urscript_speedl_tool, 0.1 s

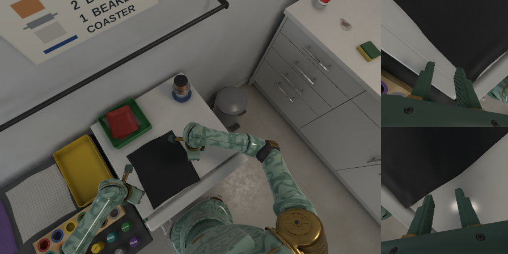R 6 880 158, -8 99 -15, -7 14 99, 33. L -213 877 1, 17 99 3, 90 -14 -41, 31. Base. Camera 1795, 0 95 31, 100 0 0

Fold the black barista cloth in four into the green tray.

speedl(in_tool([0.030, 0.026, 0.001, -0.08, -0.17, -0.56]), a=5) # right
rq_move(178) # right
speedl(in_tool([0.034, -0.026, 0.007, 0.06, -0.13, 0.55]), a=5) # left
rq_move(175) # left
set_base([0.000, 0.000, 0.00])
